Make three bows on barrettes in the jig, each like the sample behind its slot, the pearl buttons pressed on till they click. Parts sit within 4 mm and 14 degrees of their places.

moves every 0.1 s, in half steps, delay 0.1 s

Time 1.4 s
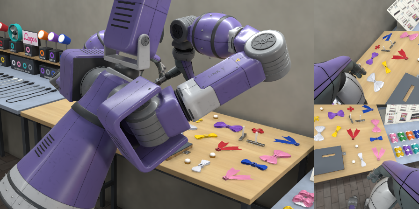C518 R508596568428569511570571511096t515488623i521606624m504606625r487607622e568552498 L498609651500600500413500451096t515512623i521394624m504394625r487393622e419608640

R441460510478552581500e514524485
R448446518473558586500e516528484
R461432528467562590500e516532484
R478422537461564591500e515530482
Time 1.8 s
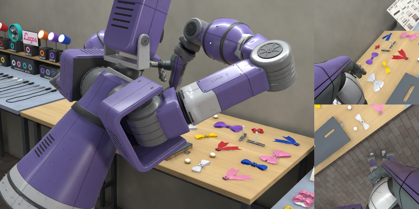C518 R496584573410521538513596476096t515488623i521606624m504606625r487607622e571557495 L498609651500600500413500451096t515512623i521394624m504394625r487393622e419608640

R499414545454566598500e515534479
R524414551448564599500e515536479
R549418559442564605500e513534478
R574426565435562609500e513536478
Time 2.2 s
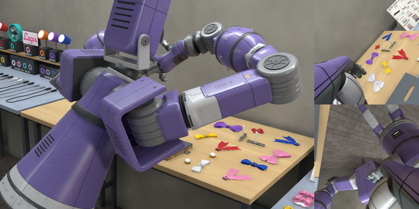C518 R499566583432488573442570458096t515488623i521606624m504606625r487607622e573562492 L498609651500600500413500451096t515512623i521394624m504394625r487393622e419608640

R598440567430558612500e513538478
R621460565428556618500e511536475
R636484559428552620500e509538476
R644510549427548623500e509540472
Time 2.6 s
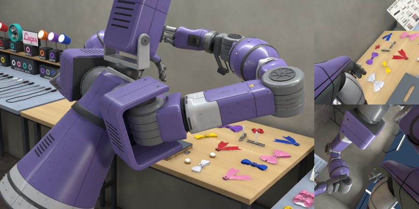C518 R527556600484502599406468486096t515488623i521606624m504606625r487607622e576570486 L498609651500600500413500451096t515512623i521394624m504394625r487393622e419608640

R644532537430542624500e506538475
R639554526433538625500e505538474
R635576515434538626500e505538474
R617588500439534623500
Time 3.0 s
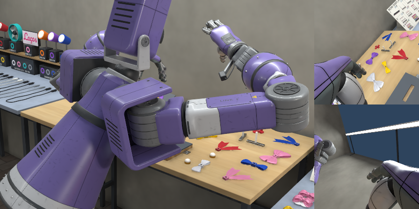C518 R556568605491543590471413539096t515488623i521606624m504606625r487607622e577577480 L498609651500600500413500451096t515512623i521394624m504394625r487393622e420608640

R608600486441536619500e501532474
R623588464451542574500e498530462
R653574432454550521500e492522444
R662564400453546488500e488514442
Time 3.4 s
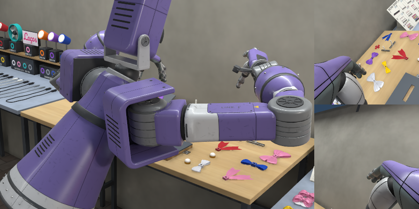C518 R584588597487567573535434567096t515488623i521606624m504606625r487607622e576582472 L498609651500600500413500451096t515512623i521394624m504394625r487393622e420609640

R652562381451540485500e486514441
R629564369450534490500e483514440
R607558363452528494500e481508446
R584550363454522497500e481502453
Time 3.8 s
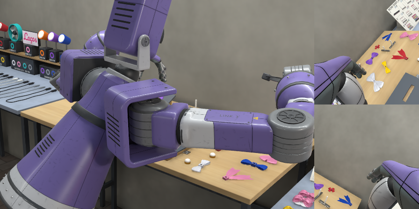C518 R613602569508589546549457576096t515488623i521606624m504606625r487607622e572585460 L498609651500600500413500451096t515512623i521394624m504394625r487393622e420609640

R562544367457516502500e481506457
R543542374461512505500
R530534384466508506500
R521524394472506508500
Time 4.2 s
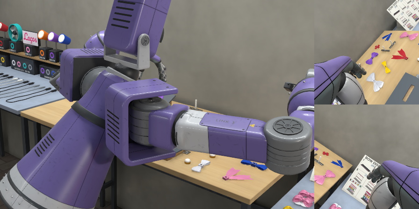C518 R623611541508598519557480580096t515488623i521606624m504606625r487607622e568586450 L498609651500600500413500451096t515512623i521394624m504394625r487393622e419608640

R510520412476502510500
R505516427480502510500
R502512441484500508500
R500510453487500505500e495506491
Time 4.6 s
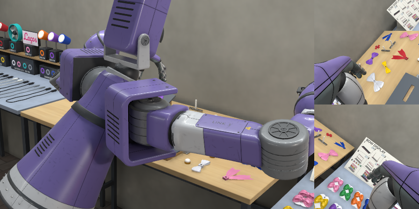C518 R624614525502600505559495581096t515488623i521606624m504606625r487607622e566586446 L498609651500600500413500451096t515512623i521394624m504394625r487393622e419608640

R500506469
R501502486497500502500
R500500496
hold
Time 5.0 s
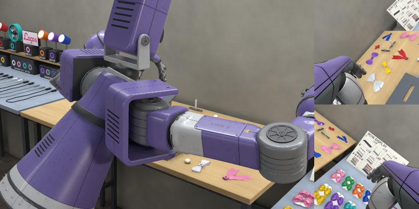C518 R624615519500600500559500581096t515488623i521606624m504606625r487607622e565587444 L498609651500600500413500451096t515512623i521394624m504394625r487393622e420608640

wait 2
Ri499500500m500487500r500495501
Ri496500500m500461491r500472499
Ri495500500m501443468r501440477
Ri495500500m502452453r502440452
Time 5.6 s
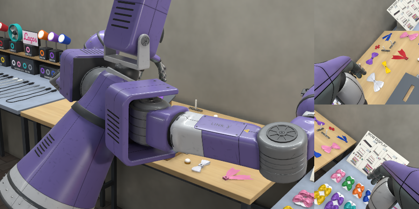C518 R624615519500600500559500581095t515488623i520606624m504591625r487598623e565587445 L498609651500600500413500451096t515512623i521394624m504394625r487393622e419608640

Rm502476459r504464447
Rm501494478
Rr500499490
Rr500501497
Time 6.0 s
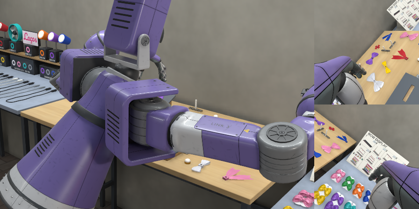C518 R624615519500600500559500581072t515488623i515605624m506544576r490540570e565587445 L498609651500600500413500451096t515512623i521394624m504394625r487393622e419608640

hold
Rr500501498
B501502502
B504506506
B508511511
B512517516
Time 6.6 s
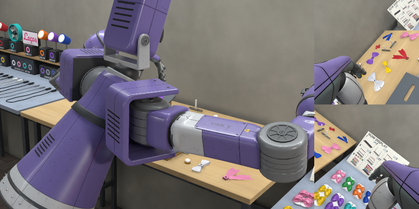C518 R624615521500600500558500582072t515488623i515605624m506544575r490540566e565587447 L497608652500600500413500451096t515512623i521394624m504394625r487393622e419608641

B515522521
B518526525
B520529528
B523533532
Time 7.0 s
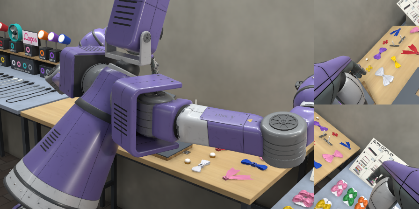C518 R625615545500600500552500585072t515488623i515605624m506544575r490540566e572587470 L489608667500600500417500445096t515512623i521394624m504394625r487393622e410608652

B524534534
B524536536
B525538537
B525538537
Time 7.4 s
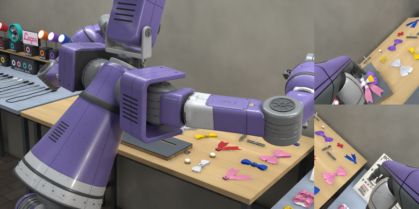C518 R623616581500600500543500590072t515488623i515605624m506544575r490540566e578587501 L475609688500600500423500436096t515512623i521394624m504394625r487393622e398608665

B526538537
B525537536
B523534533
B522532531
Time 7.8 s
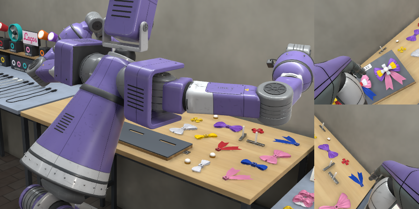C518 R617616618500600500533500594072t515488623i515605624m506544575r490540566e581587533 L458609708500600500430500428096t515512623i521394624m504394625r487393622e384609676

B520529528
B517525524
B514521520
B511515515
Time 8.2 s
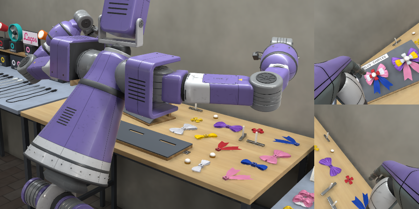C518 R610616642500600500526500597072t515488623i515605624m506544575r490540566e581587551 L445609721500600500436500424096t515512623i521394624m504394625r487393622e376608683

B507510511
B503505506
hold
hold
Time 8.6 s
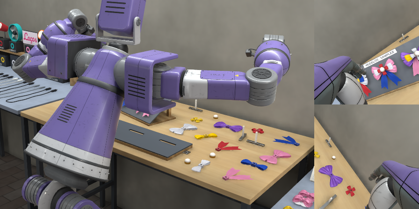C518 R606616653500600500523500597072t515488623i515605624m506544575r490540566e580587561 L439609726500600500438500421096t515512623i521394624m504394625r487393622e371608685

hold
hold
hold
hold
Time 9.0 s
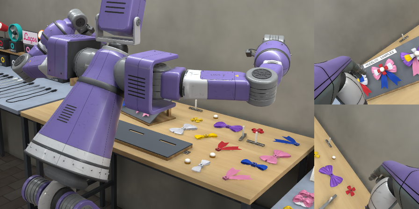C518 R606615653500600500523500597072t515488623i515605624m506544575r490540566e580587561 L439609726500600500438500421096t515512623i521394624m504394625r487393622e371608685

hold
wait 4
R500504500500496500500t500505502i500489502
R500508500500490500500t500511502i500483500
R499514498500482500500t500511501i500484497
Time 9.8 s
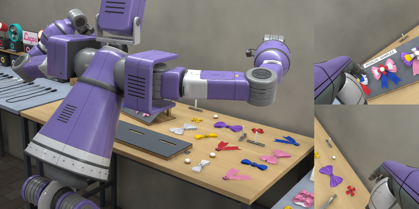C518 R606616653500600500522500598070t515488623i515603624m506544575r490540566e580587561 L439609726500600500438500421096t515512623i521394624m504394625r487393622e371608685

R497520499500472500500t500511500i500488490
R497530499500462500500t500509496i501489484
R497538499500454500500t500510490i501490486
R497542499500452500500t500512483i501490492
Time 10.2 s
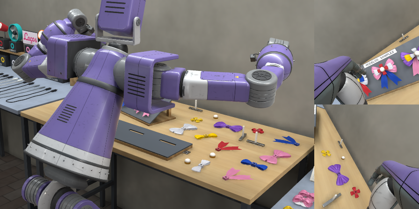C518 R606621653500600500498500600042t516505623i516579612m506544575r490540566e581590563 L439609726500600500438500421096t515512623i521394624m504394625r487393622e371608685

R497544499500448500500t500510486i501490498
R496546498500448500500t501511491i502489500
R496552498500448500500t501511497i501495500
R497558499500448500500t501510499i500496500
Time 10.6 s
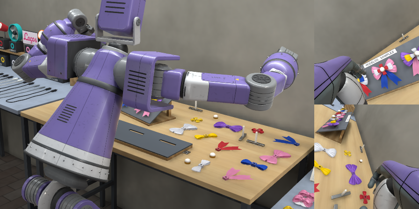C518 R605631652500600500461500592022t516518607i517567608m506544575r490540566e581594570 L439609726500600500438500421096t515512623i521394624m504394625r487393622e371608685

R497566499500448500500t501506500i500499500e500518547
R497572499499452498500t500502498i501492497m500500498r500500498
R497574499501460497500t500497499i500499500m500500499r500500499
R497568499500472500500t500502499
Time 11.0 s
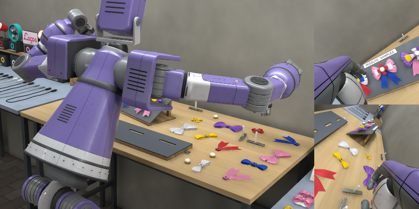C518 R604645652500600500431500572012t517526606i518563607m506544574r490540565e581599579 L439609726500600500438500421096t515512623i521394624m504394625r487393622e371608685

R499558498500484500500m500500501r500500501
R502538499
R502526499499498498500t500506498i501493497m500500499r500500499
Rt502514494i503485492m500500497r500500497
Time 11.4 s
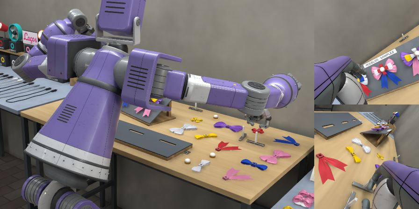C518 R604656652500600500423500564011t517528606i517565608m506544574r490540566e580603582 L439609726500600500438500421096t515512623i521394624m504394625r487393622e371608685

Rt500500501i500501500m500500501r500500501
R498500501m500500502r500500501
Rm500500502r500500502
hold
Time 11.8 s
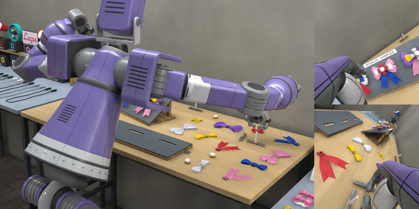C518 R604657652500600500423500564005t518532605i518561606m506543574r490540566e580603583 L439609726500600500438500421096t515512623i521394624m504394625r487393622e371608685

R500504493
R499510487
R498514485501498502500
R498516485
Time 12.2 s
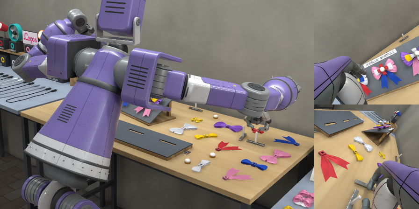C518 R604658651500600500423500564010t517529606i518565607m506543574r490540566e580604581 L439609726500600500438500421096t515512623i521394624m504394625r487393622e371608685

R498518489
R500518496
R500514500
R500510500
